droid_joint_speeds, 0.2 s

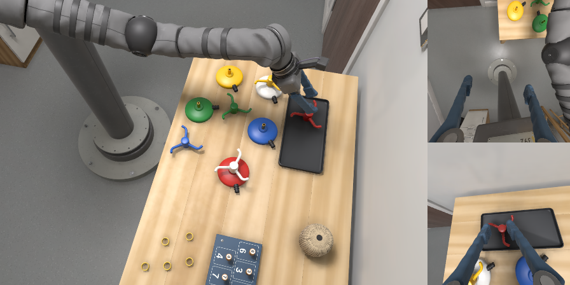R joints 60 -7 25 50 136 84 146, 833 -286 89, 57 -4 -82, -7 -100 0, 38. L joints 114 18 -83 115 -100 113 -140, 340 -4 327, 0 0 -100, -37 -93 0, 124. Camera 619 -812 874, -6 43 -90, 100 7 -3

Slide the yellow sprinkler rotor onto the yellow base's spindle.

[-0.23, -0.21, -0.24, 0.75, -0.35, 1.03, -0.59, 0.69, 0.00, 0.00, 0.00, 0.00, 0.00, 0.00, 0.00, 0.00]
